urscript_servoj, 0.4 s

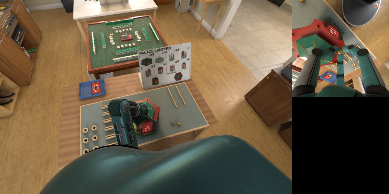R joints 23 3 128 -42 -113 -129, 323 -176 225, 0 0 -100, 13 99 0, 12, tips 0 -14 152, 13 8 152, -12 7 152. Torso joints 812. Base. Head -37 57. Camera 86 -43 893, 44 -33 -84, -60 -80 0
servoj([0.3958, 0.0586, 2.2405, -0.7372, -1.9657, -2.2455])
rq_move(234)
set_thumb([0.000, -0.014, 0.152])
set_index([0.013, 0.008, 0.152])
set_middle([-0.012, 0.007, 0.152])
set_torso([0.812])
set_base([0.000, 0.000, 0.0000])
set_head([-0.6438, 0.9958])

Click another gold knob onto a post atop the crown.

servoj([0.3989, 0.0524, 2.2260, -0.7290, -1.9495, -2.2312])
rq_move(255)
set_thumb([0.000, -0.001, 0.145])
set_index([-0.005, -0.003, 0.141])
set_middle([0.006, -0.003, 0.141])
set_base([0.000, 0.000, -0.0001])
